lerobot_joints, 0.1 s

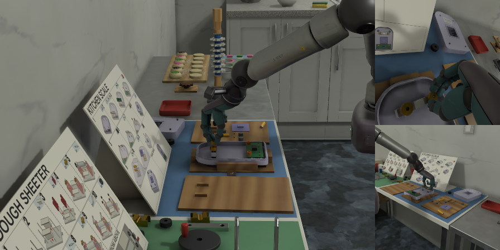R joints -74 56 -64 108 -142 -24 -147, 529 144 58, 0 0 -100, 84 -54 0, 11, tips 15 32 124, 24 58 125, 6 58 125, -10 40 65, -22 40 59. Torso joints 637. Base. Camera 60 1636 641, 33 -89 -33, -94 -34 -2
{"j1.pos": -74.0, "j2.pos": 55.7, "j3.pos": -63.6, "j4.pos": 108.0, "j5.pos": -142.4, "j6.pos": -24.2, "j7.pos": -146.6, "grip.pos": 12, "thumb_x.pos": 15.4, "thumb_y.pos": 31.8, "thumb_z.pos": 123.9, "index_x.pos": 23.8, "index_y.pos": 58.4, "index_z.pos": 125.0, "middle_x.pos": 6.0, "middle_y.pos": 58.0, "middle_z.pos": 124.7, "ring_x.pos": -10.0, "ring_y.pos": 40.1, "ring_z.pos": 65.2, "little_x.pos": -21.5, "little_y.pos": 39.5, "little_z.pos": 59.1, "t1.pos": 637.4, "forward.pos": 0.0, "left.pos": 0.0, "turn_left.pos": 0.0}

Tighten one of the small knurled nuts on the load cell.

{"j1.pos": -74.0, "j2.pos": 55.7, "j3.pos": -63.6, "j4.pos": 108.0, "j5.pos": -142.4, "j6.pos": -24.2, "j7.pos": -146.6, "grip.pos": 0, "thumb_x.pos": 15.5, "thumb_y.pos": 35.5, "thumb_z.pos": 123.2, "index_x.pos": 22.8, "index_y.pos": 56.2, "index_z.pos": 124.2, "middle_x.pos": 6.0, "middle_y.pos": 56.5, "middle_z.pos": 124.3, "ring_x.pos": -10.0, "ring_y.pos": 39.9, "ring_z.pos": 62.7, "little_x.pos": -20.5, "little_y.pos": 39.5, "little_z.pos": 56.1, "t1.pos": 637.3, "forward.pos": 0.0, "left.pos": 0.0, "turn_left.pos": 0.0}
